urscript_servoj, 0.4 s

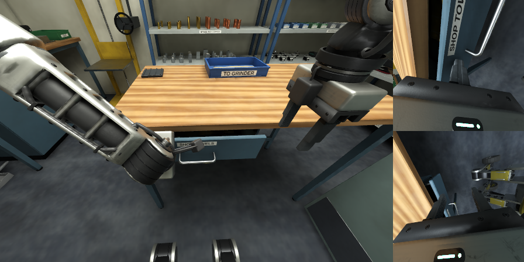R joints 134 61 -108 127 -61 94 -26, 314 -223 922, 1 0 -100, -100 0 -1, 60. L joints 120 12 -130 135 50 -71 44, 392 66 778, 67 0 -74, -74 0 -67, 0. Torso joints 237. Base. Head -3 43. Camera 122 -4 1116, 73 -4 -68, -5 -100 0
servoj([2.3308, 1.0579, -1.8801, 2.2127, -1.0726, 1.6488, -0.4578]) # right
rq_move(115) # right
servoj([2.1004, 0.2155, -2.2642, 2.3529, 0.8731, -1.2365, 0.7593]) # left
rq_move(255) # left
set_torso([0.237])
set_base([0.000, 0.000, 0.0000])
set_head([-0.0496, 0.7509])

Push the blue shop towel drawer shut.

servoj([2.3288, 1.0576, -1.8813, 2.2102, -1.0738, 1.6482, -0.4601]) # right
servoj([2.0838, 0.1894, -2.3000, 2.3180, 0.8048, -1.2462, 0.7926]) # left
set_base([0.000, 0.000, -0.0001])
set_head([-0.0470, 0.7508])
